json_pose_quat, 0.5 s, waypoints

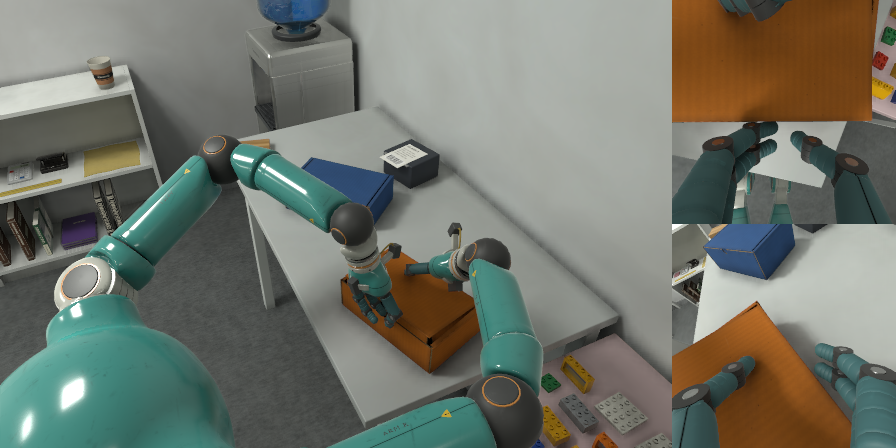R 669 -2 88, 18 68 -71, 84 -48 -24, 65, tips 0 -41 146, 12 41 147, -12 41 146. L 512 -29 90, 18 -14 -97, 0 -99 14, 13, tips 0 16 146, 12 -14 147, -12 -15 147. Base. Camera 32 -522 855, 48 62 -62, 77 -64 -4
{"right": {"position": [0.669, -0.002, 0.088], "rotation": [0.279, -0.822, -0.426, -0.255], "gripper": 0.065, "thumb": [0.000, -0.041, 0.146], "index": [0.012, 0.041, 0.147], "middle": [-0.012, 0.041, 0.146]}, "left": {"position": [0.512, -0.029, 0.090], "rotation": [0.071, 0.993, 0.008, 0.089], "gripper": 0.013, "thumb": [0.000, 0.016, 0.146], "index": [0.012, -0.014, 0.147], "middle": [-0.012, -0.015, 0.147]}, "base": [0.000, 0.000, 0.000]}

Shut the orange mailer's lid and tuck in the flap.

{"right": {"position": [0.665, -0.002, 0.079], "rotation": [0.206, -0.805, -0.463, -0.308], "gripper": 0.061, "thumb": [0.000, -0.038, 0.145], "index": [0.012, 0.038, 0.147], "middle": [-0.012, 0.037, 0.147]}, "left": {"position": [0.511, 0.013, 0.134], "rotation": [0.118, 0.981, 0.104, 0.115], "gripper": 0.016, "index": [0.012, -0.016, 0.146], "middle": [-0.012, -0.016, 0.147]}}
